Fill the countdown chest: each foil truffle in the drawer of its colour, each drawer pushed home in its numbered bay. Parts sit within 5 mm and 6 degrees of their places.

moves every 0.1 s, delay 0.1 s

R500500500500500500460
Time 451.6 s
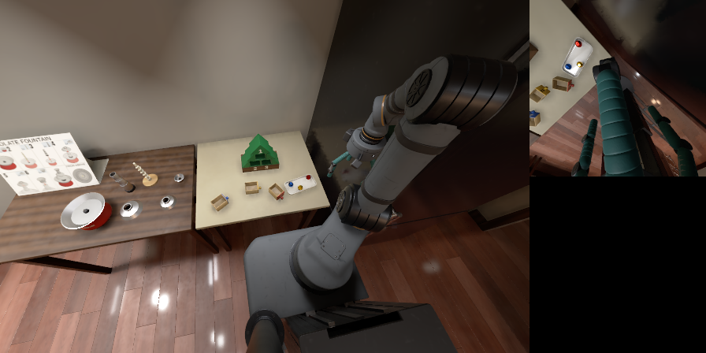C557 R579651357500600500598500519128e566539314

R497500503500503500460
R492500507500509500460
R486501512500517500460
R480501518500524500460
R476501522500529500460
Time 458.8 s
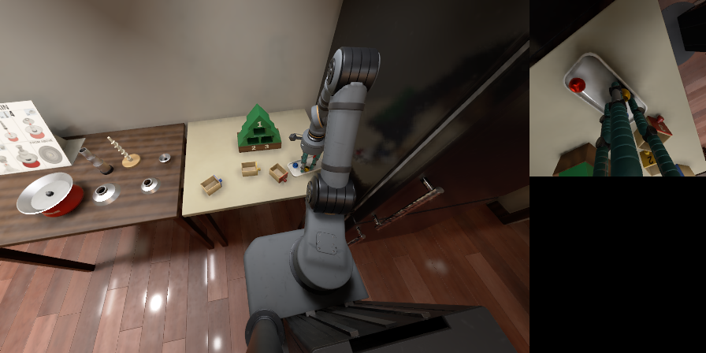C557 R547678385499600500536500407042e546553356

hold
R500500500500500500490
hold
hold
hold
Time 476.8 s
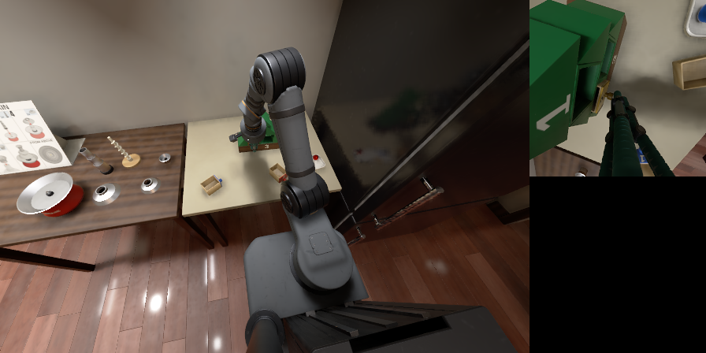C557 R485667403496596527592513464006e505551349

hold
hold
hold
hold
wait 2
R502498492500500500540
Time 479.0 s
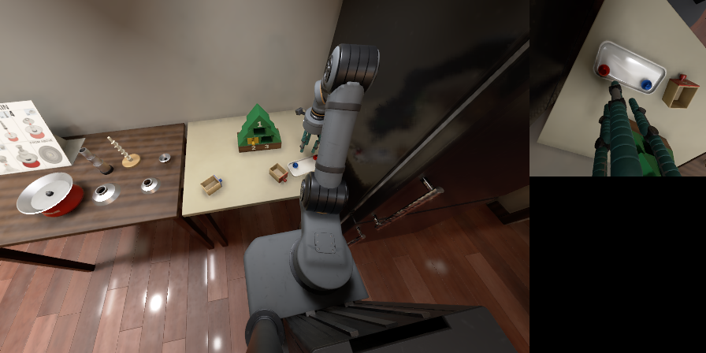C557 R551664402499600504491504401046e545551354

R525508502498514499500
R514511502499507499500
R505508501500503499500
hold
hold
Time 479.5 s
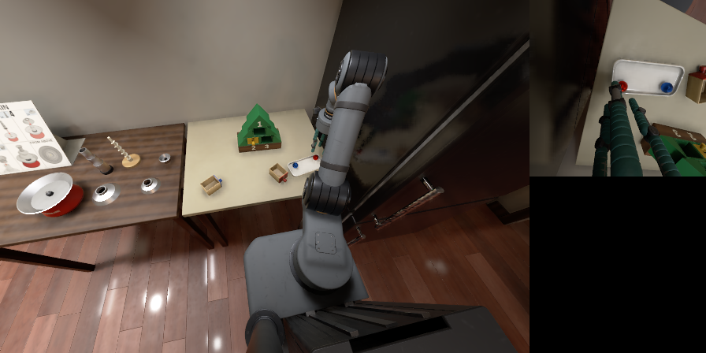C557 R563668403500600500467500406046e552556358

hold
hold
hold
hold
R499506500
R499513500499500501500
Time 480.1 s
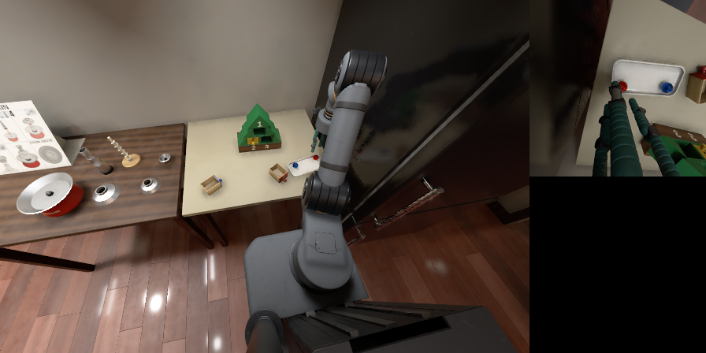C557 R563667403500600501467501406046e552556358

R499517500
R499516500
R499514499
R499511499
R500506500
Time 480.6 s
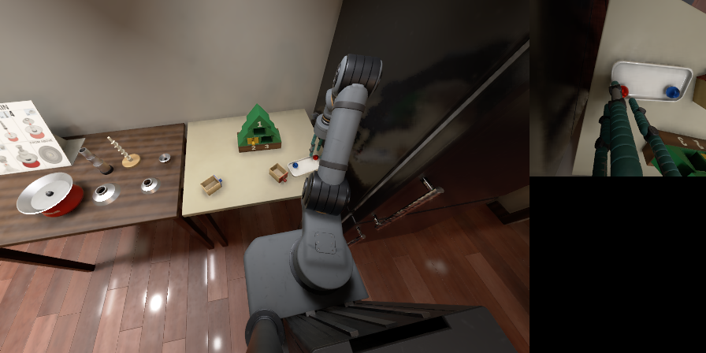C557 R562675402499600499467499406046e553560362

hold
hold
hold
R500500500500500500485
hold
hold
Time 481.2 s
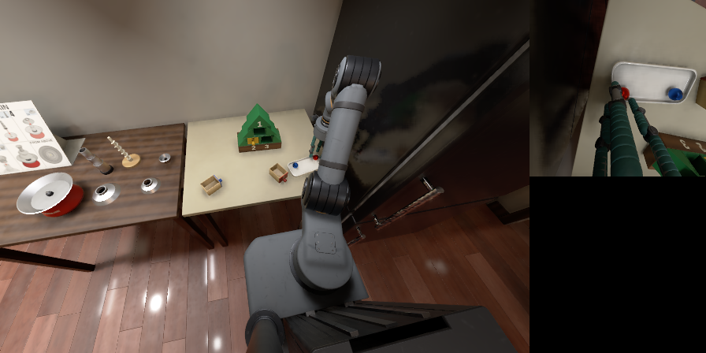C557 R562677402499600500467499406042e553560363

hold
hold
hold
R500494500
R500484500
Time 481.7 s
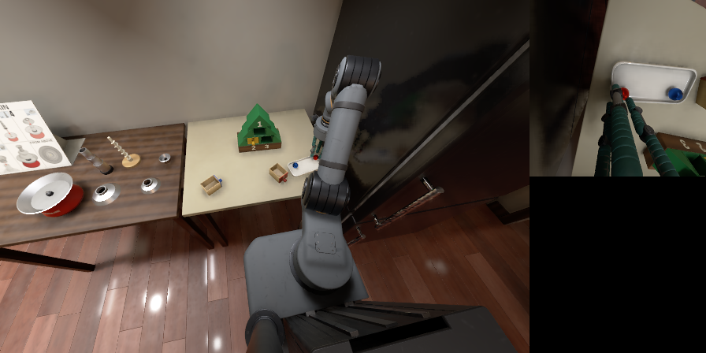C557 R562677402499600500467499406032e553560363

R498472499
R493462496e495481480
R482465491500501500500
R467476483500502500500
R455488478499502500500
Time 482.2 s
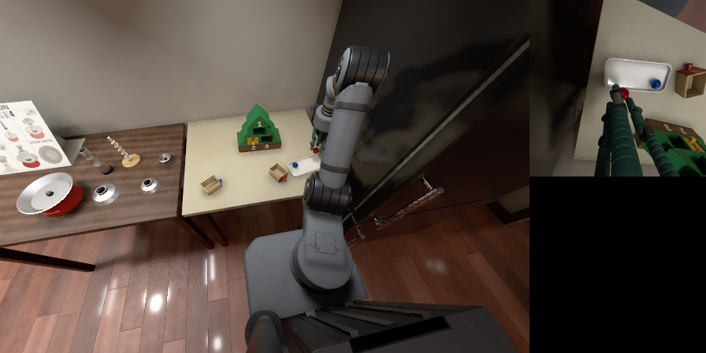C557 R557661400499600501466500406032e549552355

R450494477499502500500
R450497476499502500500
R451498475499502500500
R451498476500502500500
R454498478500502500500
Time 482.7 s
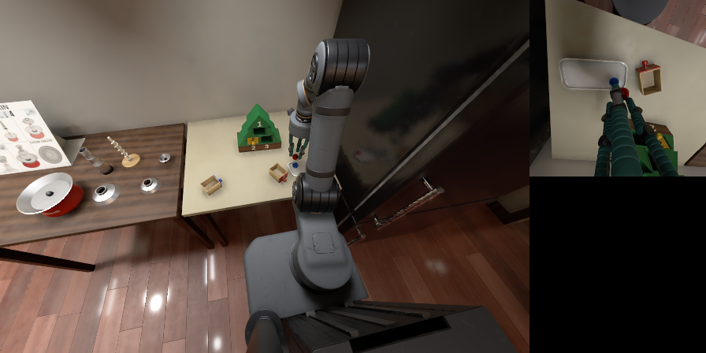C557 R530658386500600500462500407032e533544344

R462498481499502500500
R473499487
R485500493
R494500497
R499500499500500501500
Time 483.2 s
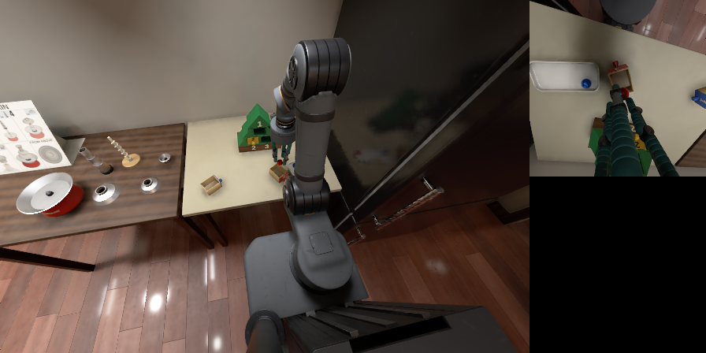C557 R515657379501600500460500408032e522542337

hold
hold
hold
hold
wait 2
R500509500
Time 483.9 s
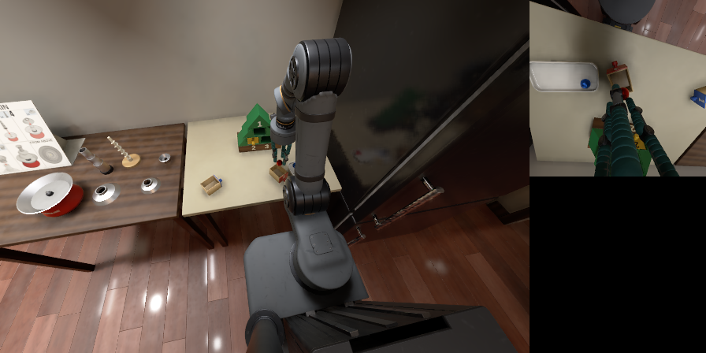C557 R515657378500600500460500408032e522542337

R501519501500501500500
R501524501
R501523500
R500520500
R500518500
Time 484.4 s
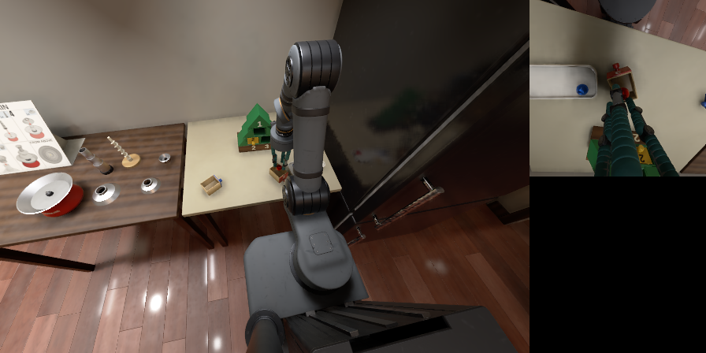C557 R515667379500600500459500409032e521545344

R500516500
R499514499
R499511499
R500509499
R500505500
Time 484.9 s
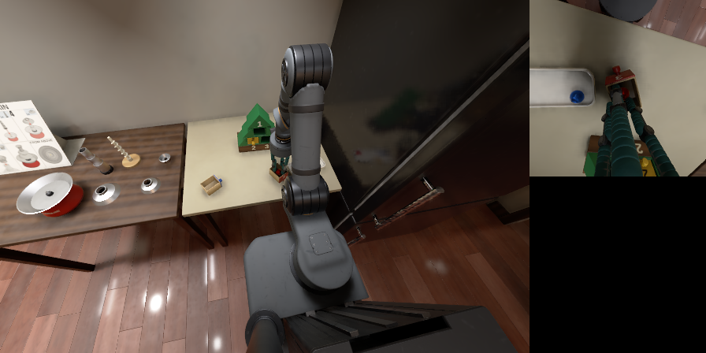C557 R515675379500600500459500409032e520549351

hold
hold
hold
R500500500500500500503
hold
R500498500
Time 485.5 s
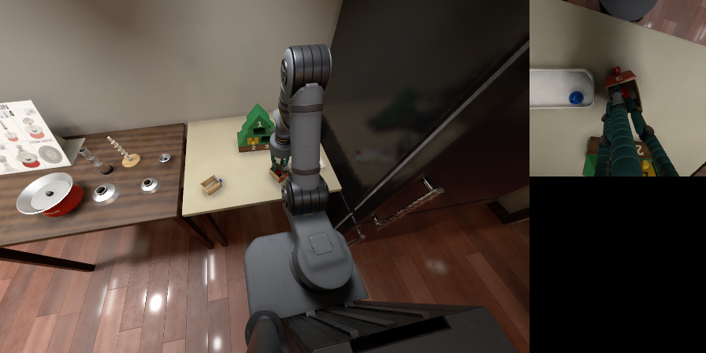C557 R515676379500600500459500409033e519550351

R500494500
R500489500
R501484500
R501482500
R500481500
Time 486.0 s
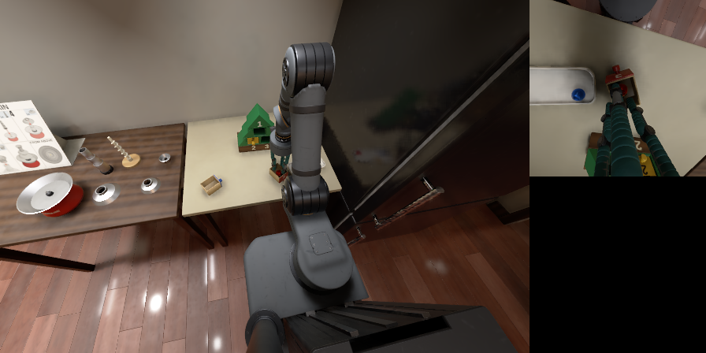C557 R515672378500600500459500409035e520547348

R500485500
R500492500
hold
hold
R500501499500493501540
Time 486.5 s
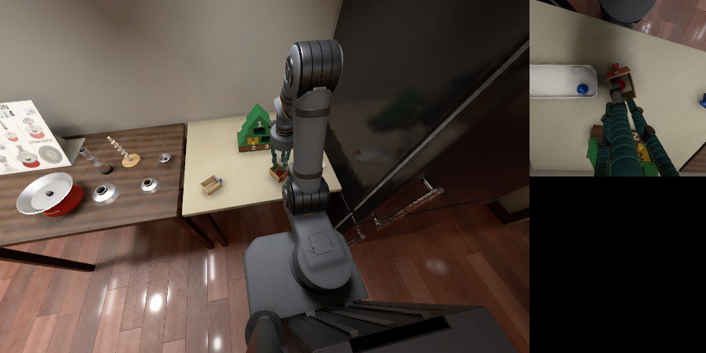C557 R515665378500600500459500409035e521545343

R501500499500484501540
R502500498501476500540
R501500497501470500537
R501500496501466501500
R502500496501464501500
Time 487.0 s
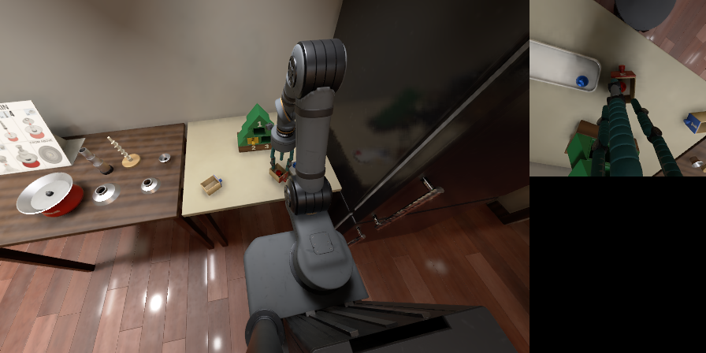C557 R516665378499600501492501400061e522544342

R502500497502464501500
R501500496502465501500
R501500496502465500500
R502500496502464500500
R502500496502464500500
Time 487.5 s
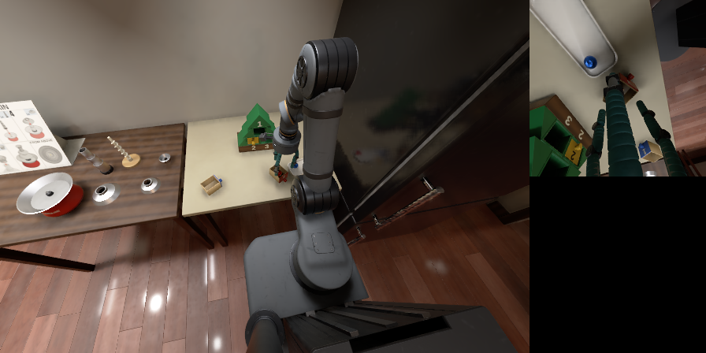C557 R516665376497600503556504417081e526543340

R502500497503464500500
R502500497503464499500
R501500496503465499500
R501500496503464499500
R502500496503464499500
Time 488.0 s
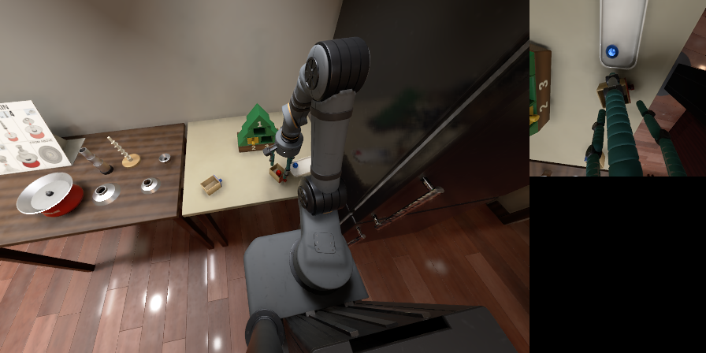C557 R517665374495600506596506472081e530542338

R502500496503465499500
R501500497503465499500
R501500497503464499500
R502500496503465498500e514502496
R502500496504465498500e516503495
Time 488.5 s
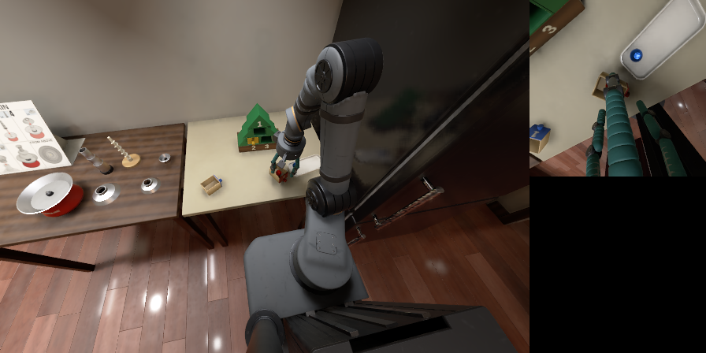C557 R518666372492599508592504539081e535542336

R502500496504465499500e514503494
R501500496504464498500e510502495
R501500497504465498500e509501495
R502500497504465498500
R502500496504464497500
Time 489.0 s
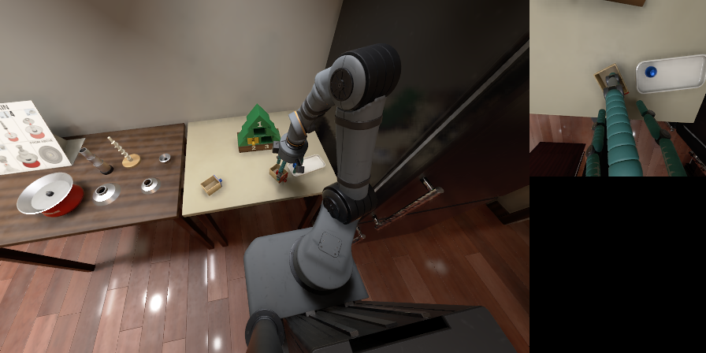C557 R519666370491599510547495588081e541543333

R501500496505465497500
R501500496505465497500
R502500496505465497500
R502500496505465497500
R501500496505467497500
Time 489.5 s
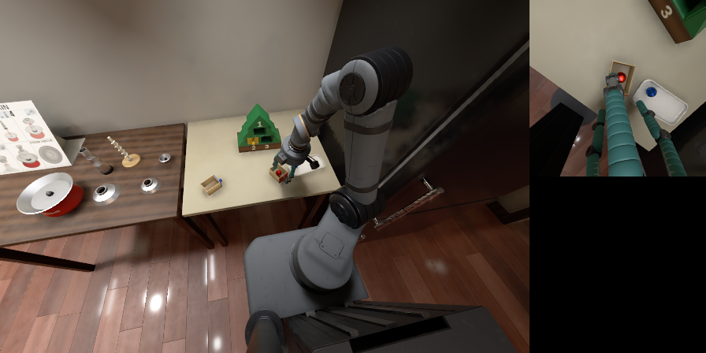C557 R520666368488599513482485597081e544543330

R501500497504470497500
R501500498503477497500
R501500499502485498500
R500500500501492499500
R500500500
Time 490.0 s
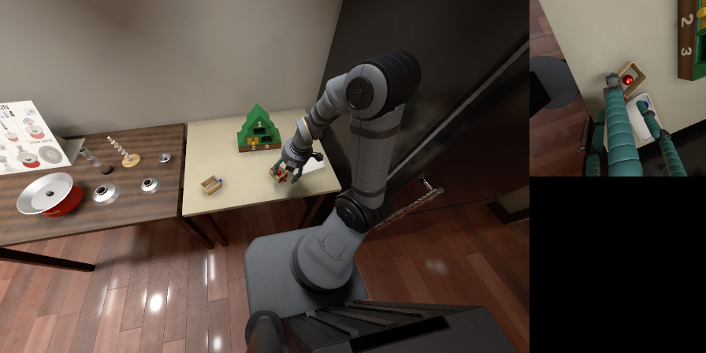C557 R521666366487598513437481576081e547544328

hold
hold
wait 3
R501507500501501500500
R502515500e499509505
R502519500e499513507
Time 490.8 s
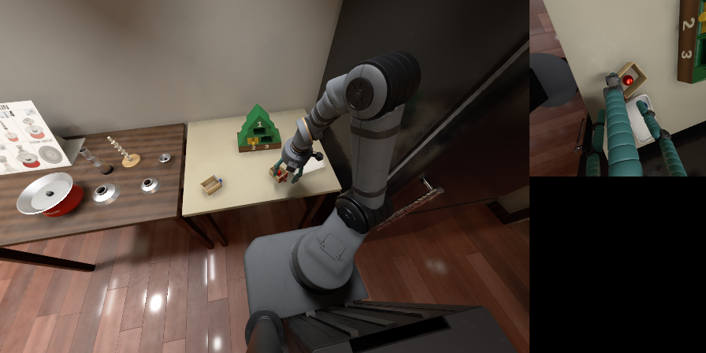C557 R521667366487598514436481575081e546544329

R501519500
R499517500
R499514500
R500508500
hold
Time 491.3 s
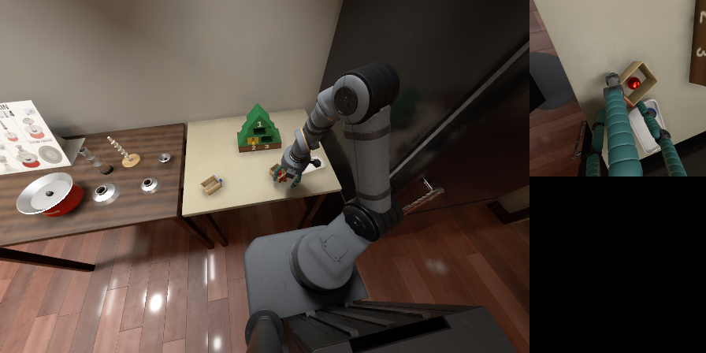C557 R521677366487598514436481575081e544551333

hold
hold
R500500500501500500479
hold
hold
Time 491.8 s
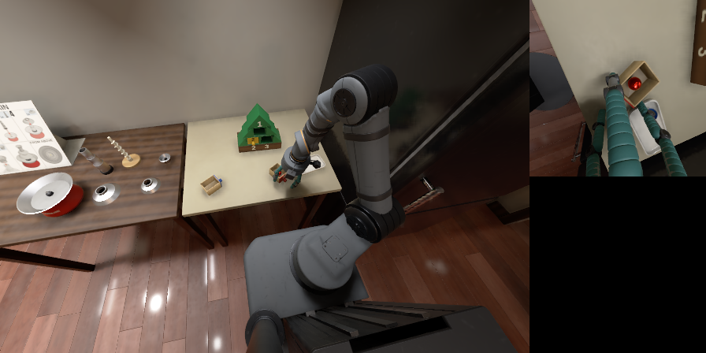C557 R521677366487598515436480575079e544552333

hold
hold
hold
hold
hold
R500496500499500500506
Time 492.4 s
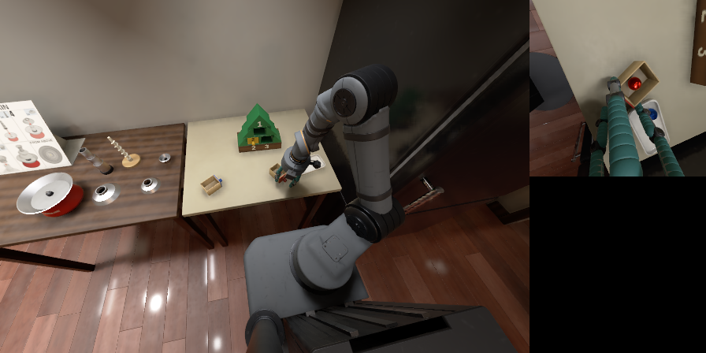C557 R521677366487598515436480575063e544551333

R500489500
R500480501
R499471501500501500500
R495470506500506500500
R488473516500513500500
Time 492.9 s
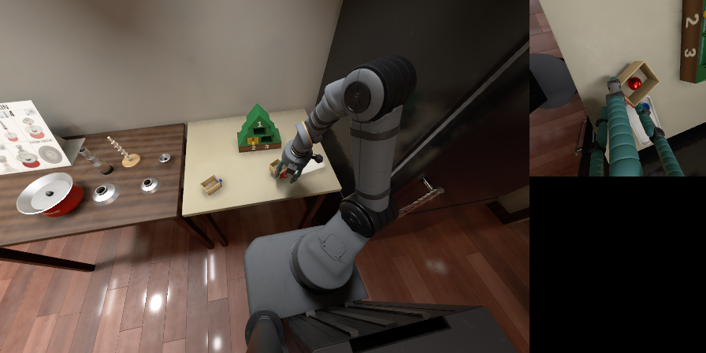C557 R521667366487598515438480576063e546546329

R480482525500519500500
R475492531500523500500
R475499531500523500500
R477501528501521500500
R482502525501517500500
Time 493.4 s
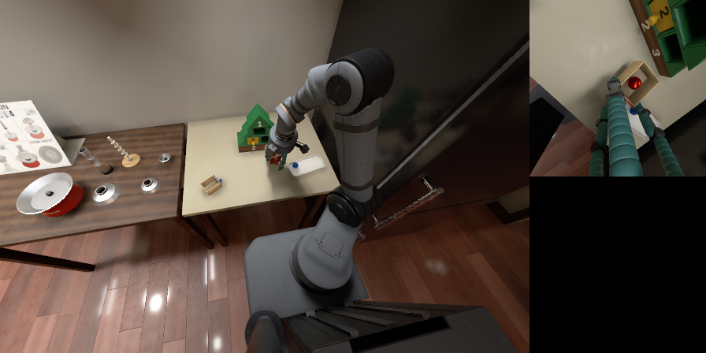C557 R510661380494598517470482594063e539545332

R486504523501513500500
R491505519501508500500
R495505514
R498503508501501501500
R499501504
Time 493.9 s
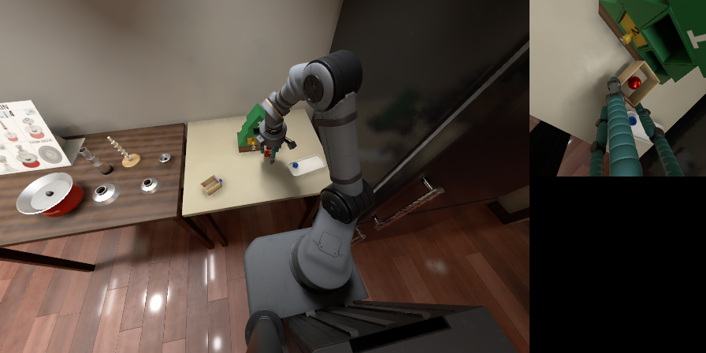C557 R504663390497598519486481597063e530549341

hold
hold
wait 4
R499500504
R499500508499499499500
R499500510
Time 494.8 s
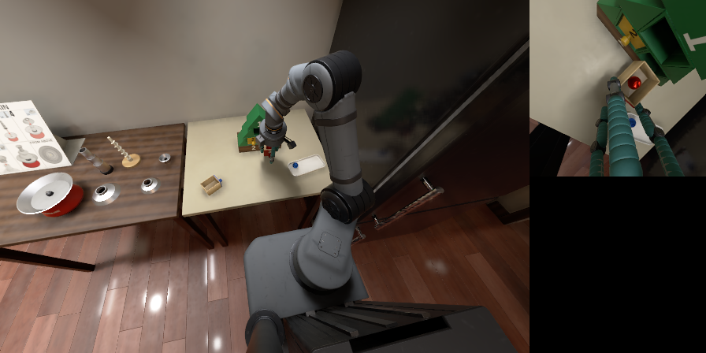C557 R504663392496598519487480597063e530550342

R498500511
R498499513
R498500515
R498501518
R498500520
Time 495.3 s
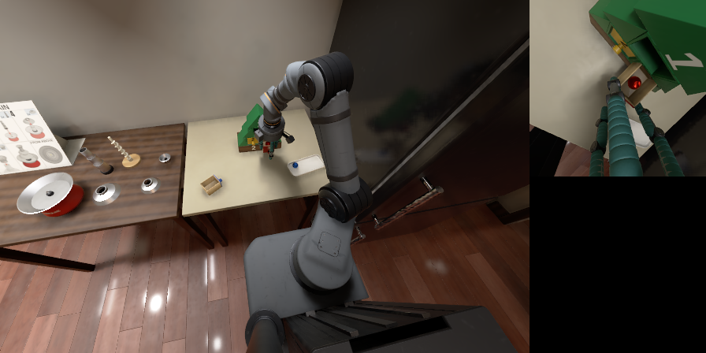C557 R503663398497598518486482597063e528552347

R498500518
R498500515
R499500509
R500500504
R500500501
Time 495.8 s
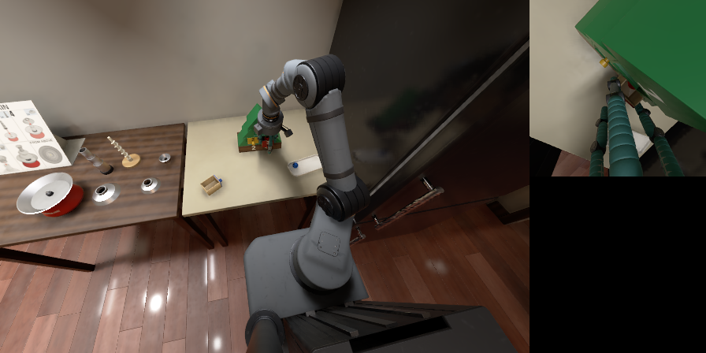C557 R501663406497598518486482597063e527555351

hold
R500500500500500500510
R500500500500500500509
hold
hold
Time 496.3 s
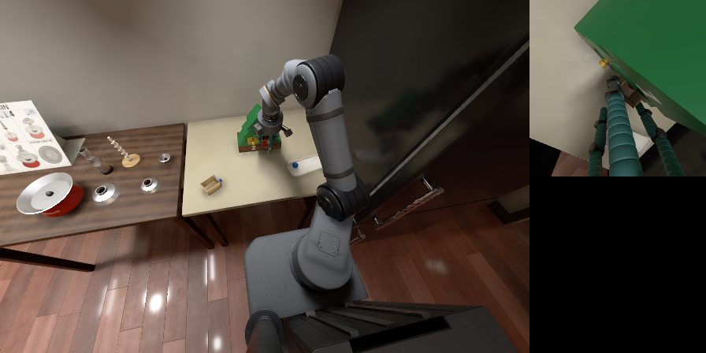C557 R501663406497598518486482597072e527555351

R500500498
R502501490501500500500
R503502483502500500500
R502505485505501500500
R500509492508501501500
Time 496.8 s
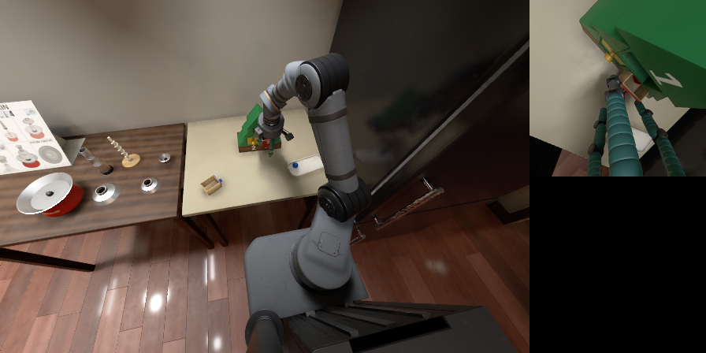C557 R502664401497598521486479597073e528554348

R499508496506500501500
R499503498502500501500
hold
hold
R500500500500500500460
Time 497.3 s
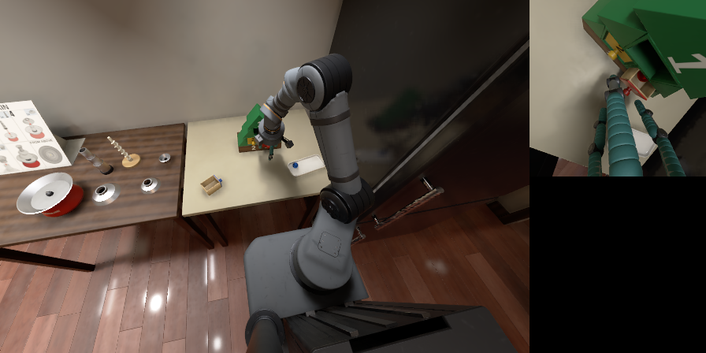C557 R502666400496596528487472595073e528553345

R500500500500500500460
R500500500500500500460
R500500500500500500460
R500500500500500500460
R500500500500500500460
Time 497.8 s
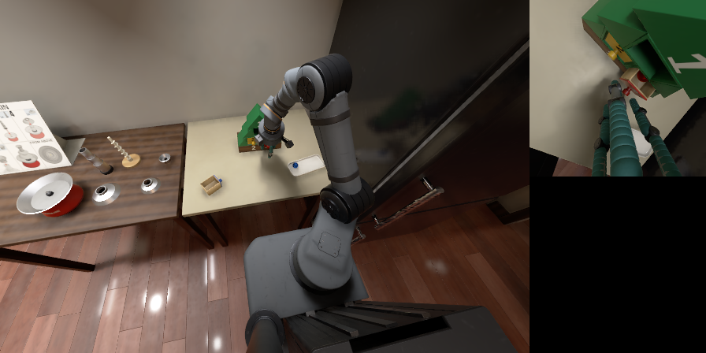C557 R502666400496596528487472595045e528553345

R500500500500500500468
hold
hold
hold
R500500501
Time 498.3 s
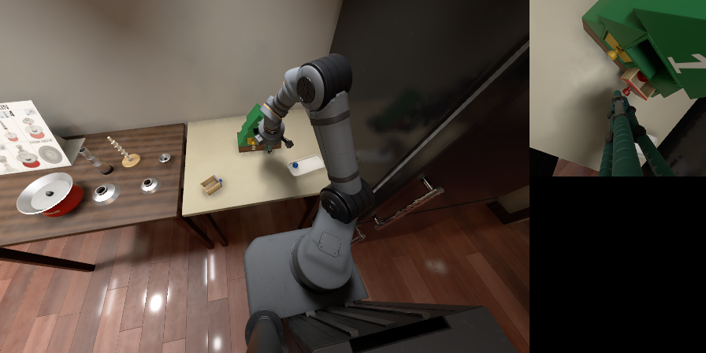C557 R502666400496596528487472595007e528553345

R499500508
R498500514
R498500517
R498499517
R498499513
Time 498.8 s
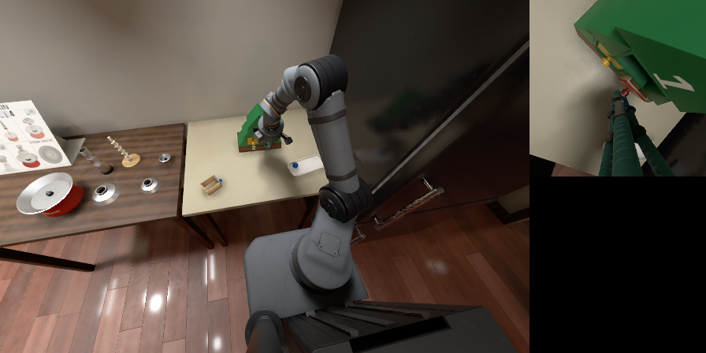C557 R502666405496596527487472595006e527554348

R499500510
R500500506
hold
hold
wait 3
R501499493501500500539
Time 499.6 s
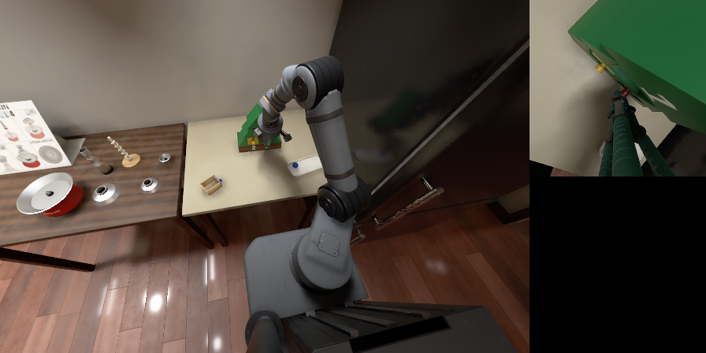C557 R501666408496596527487472595007e526556351

R504498483500500500500
R511497472498501500500
R519497467496503500500
R530498470493505500500
R540498476490507500500
